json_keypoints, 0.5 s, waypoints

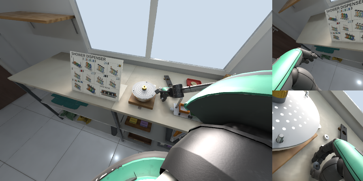R 336 -449 15, 0 0 -100, 84 -54 0, 14, tips 15 30 124, 24 58 125, 7 61 126, -10 40 65, -21 39 59. L 380 196 391, 0 0 -100, -100 0 0, 96, tips 15 12 123, 21 -106 124, 4 -106 125, -13 -107 122, -28 -104 102. Base. Head -32 45. Camera 82 -43 554, 58 -37 -72, -53 -85 2
{"right": {"points": [336.5, -449.8, 134.8, 322.1, -440.2, 14.9, 350.7, -458.4, 14.8], "thumb": [15.0, 30.3, 124.2], "index": [23.7, 57.5, 125.2], "middle": [6.6, 60.7, 125.5], "ring": [-9.7, 40.3, 65.2], "little": [-21.0, 39.0, 58.7]}, "left": {"points": [380.2, 196.4, 511.1, 322.3, 196.4, 391.1, 438.3, 196.4, 391.2], "thumb": [15.1, 12.0, 123.1], "index": [21.1, -105.7, 124.2], "middle": [4.0, -106.2, 125.3], "ring": [-12.5, -106.9, 121.6], "little": [-28.1, -104.4, 102.2]}, "base": [0.0, 0.0, 0.000], "head": [-0.557, 0.785]}

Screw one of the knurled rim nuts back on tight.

{"right": {"points": [336.8, -447.4, 175.3, 327.9, -443.0, 55.3, 346.1, -451.4, 55.3], "thumb": [16.8, 51.5, 117.5], "index": [22.3, 47.5, 121.6], "middle": [6.0, 49.8, 120.7], "ring": [-9.6, 40.2, 60.1], "little": [-20.1, 40.2, 54.1]}, "left": {"points": [380.4, 196.4, 511.1, 322.4, 196.3, 391.1, 438.4, 196.3, 391.2]}}
